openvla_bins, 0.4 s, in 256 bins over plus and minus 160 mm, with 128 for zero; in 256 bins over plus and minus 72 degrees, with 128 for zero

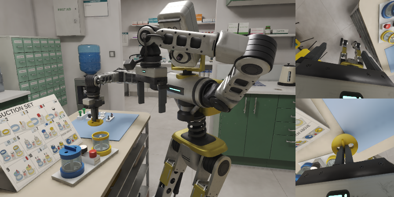R -284 110 1145, 1 97 26, 54 -22 81, 5. L 10 18 677, 1 97 25, -53 -21 82, 110. Base. Camera 520, -1 -97 -25

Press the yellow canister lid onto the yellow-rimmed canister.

153 127 61 128 123 126 0 128 128 128 128 128 128 255 128 128 128
